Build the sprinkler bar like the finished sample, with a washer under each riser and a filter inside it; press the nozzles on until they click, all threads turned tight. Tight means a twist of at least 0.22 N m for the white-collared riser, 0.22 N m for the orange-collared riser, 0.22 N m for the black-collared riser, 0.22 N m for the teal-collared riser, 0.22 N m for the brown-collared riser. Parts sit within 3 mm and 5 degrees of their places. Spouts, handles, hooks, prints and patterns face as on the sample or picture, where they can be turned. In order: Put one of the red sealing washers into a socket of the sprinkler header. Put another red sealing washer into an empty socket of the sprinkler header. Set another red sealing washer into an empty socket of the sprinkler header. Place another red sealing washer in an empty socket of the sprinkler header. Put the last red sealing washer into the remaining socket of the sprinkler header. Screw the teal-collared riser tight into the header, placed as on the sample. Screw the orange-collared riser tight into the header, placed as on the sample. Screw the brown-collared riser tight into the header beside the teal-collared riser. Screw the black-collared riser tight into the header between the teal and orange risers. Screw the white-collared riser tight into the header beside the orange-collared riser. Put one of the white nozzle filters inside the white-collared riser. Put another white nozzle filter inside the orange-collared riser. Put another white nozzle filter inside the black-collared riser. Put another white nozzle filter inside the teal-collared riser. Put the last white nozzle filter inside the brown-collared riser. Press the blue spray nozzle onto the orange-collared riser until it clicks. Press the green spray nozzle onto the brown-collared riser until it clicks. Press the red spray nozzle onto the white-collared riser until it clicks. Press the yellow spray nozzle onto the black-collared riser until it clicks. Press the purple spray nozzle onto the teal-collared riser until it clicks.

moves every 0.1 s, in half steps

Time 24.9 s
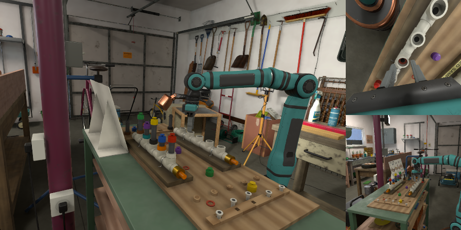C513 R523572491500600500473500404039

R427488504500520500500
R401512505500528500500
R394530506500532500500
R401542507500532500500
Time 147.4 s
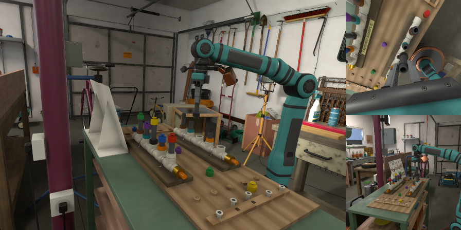C513 R530538483499600501526499596025

R535554433499438498500
R522550457499456498500
R512536479498474501500
R507522492
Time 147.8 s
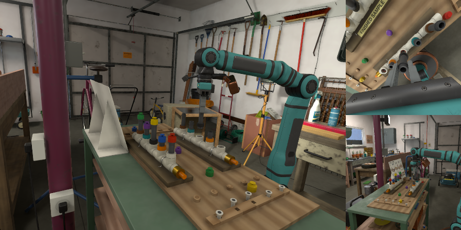C513 R533547476500600500500500600025

R504510498
R503504501
hold
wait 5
R501500502
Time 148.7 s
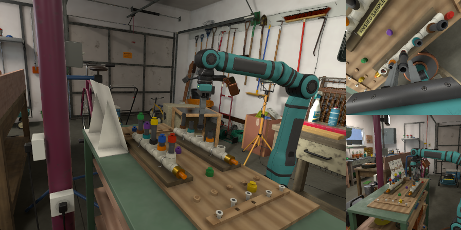C513 R533548476500600500500500600025

hold
hold
hold
R501510502
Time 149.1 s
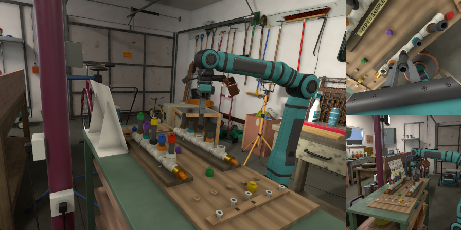C513 R533548476500600500500500600025

R501524502
R501532502
R503530501
R503524501
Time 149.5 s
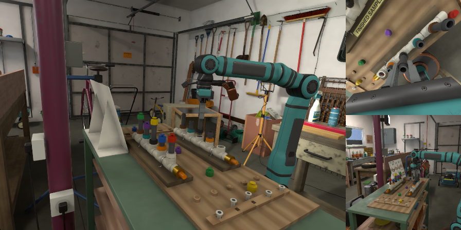C513 R533554476500600500500500600025

R503518501
R503514501
R503510501
hold
